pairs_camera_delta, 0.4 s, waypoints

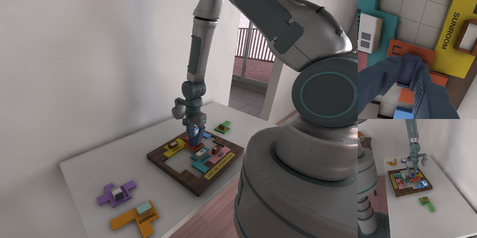R 61 97 846, 1 88 47, -72 -33 62, 22. Base. Camera 1331, 0 -88 -48

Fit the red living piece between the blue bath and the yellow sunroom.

position x=+0 y=+11 z=+7 rotation rx=+0.1 ry=+0.0 rz=+0.1 grip=-22 | base forward=+0 left=+0 turn_left=+0.0
